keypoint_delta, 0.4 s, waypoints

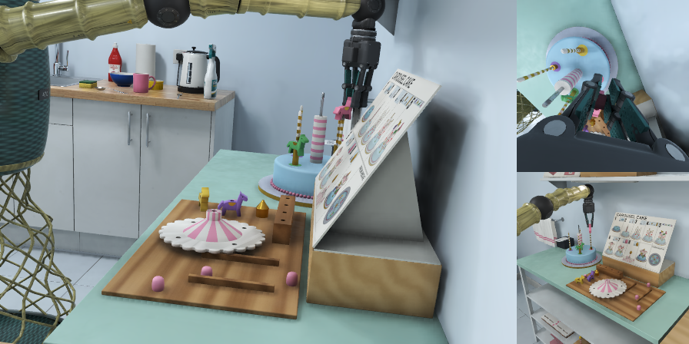R 258 143 1348, 0 100 0, 62 0 -78, 15. Base. Camera 1244, 2 25 97, 100 -8 0

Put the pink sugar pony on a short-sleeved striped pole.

R499564500510500489491500512 B500500500
